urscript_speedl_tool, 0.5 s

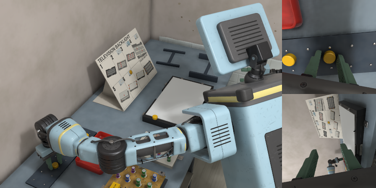R 528 867 1367, -98 8 17, 8 100 -4, 50. L -349 1002 889, -1 100 0, -69 -1 -72, 35. Base. Camera 1025, 0 59 81, 100 -1 0

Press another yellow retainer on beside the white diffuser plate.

speedl(in_tool([0.000, 0.000, 0.000, 0.00, 0.00, 0.00]), a=5) # right
rq_move(138) # right
speedl(in_tool([0.000, 0.000, -0.025, 0.00, 0.00, 0.00]), a=5) # left
rq_move(255) # left
set_base([0.000, 0.000, 0.000])
